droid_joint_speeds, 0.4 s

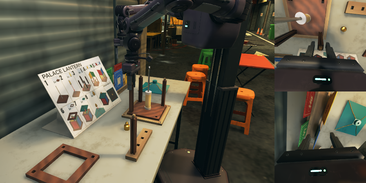R joints 101 69 -105 109 -84 2 50, 434 -339 1029, 0 0 -100, -98 18 0, 62. L joints 98 19 -115 97 -68 5 132, 459 61 965, 0 1 -100, 57 82 1, 34. Torso joints 825. Base. Camera 649 930 1295, -23 -90 -37, -97 24 2

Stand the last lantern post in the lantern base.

[0.01, -0.01, 0.00, 0.00, -0.01, 0.01, 0.01, 0.44, 0.37, 0.39, 0.04, 0.24, -0.19, 0.25, -0.18, 0.69, -0.004, 0.000, 0.000, 0.000]
